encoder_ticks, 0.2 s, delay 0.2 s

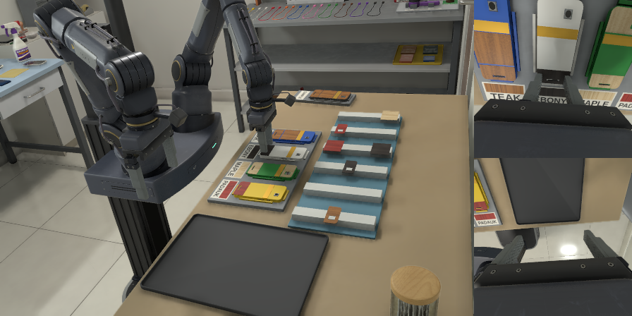R joints 8 2 -23 90 -17 78 -29, 340 -466 228, 0 0 -100, 1 -100 0, 110. L joints -32 39 -1 108 -24 46 51, 386 10 41, 0 0 -100, 1 -100 0, 39. Torso joints 482. Base. Camera 866 -1118 712, -40 77 -50, 91 38 -14
2136,2067,1787,3073,1857,2937,1717,110,1680,2497,2042,3278,1779,2567,2629,39,482,0,0,2048

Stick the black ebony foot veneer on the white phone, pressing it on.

2136,2067,1787,3073,1857,2937,1717,110,1681,2507,2038,3281,1776,2554,2632,39,482,0,0,2048
